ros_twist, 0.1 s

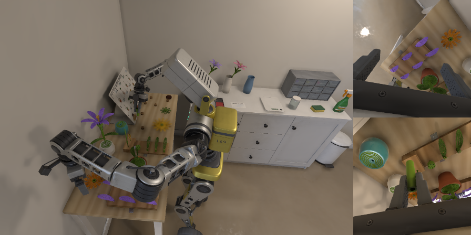R 470 -145 216, 4 37 -93, -99 11 0, 15. L 440 440 350, 0 0 -100, 64 -76 0, 110. Base. Camera 25 753 1031, 15 -73 -66, -97 -23 4

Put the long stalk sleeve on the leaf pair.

right_twist: {linear: {x: -0.069, y: 0.226, z: 0.053}, angular: {x: -0.06, y: 0.04, z: 0.47}}
right_gripper: {position: 0.013}
left_twist: {linear: {x: 0.000, y: 0.000, z: 0.000}, angular: {x: 0.00, y: 0.00, z: 0.00}}
left_gripper: {position: 0.110}
cmd_vel: {linear: {x: 0.000, y: 0.000}, angular: {z: 0.00}}
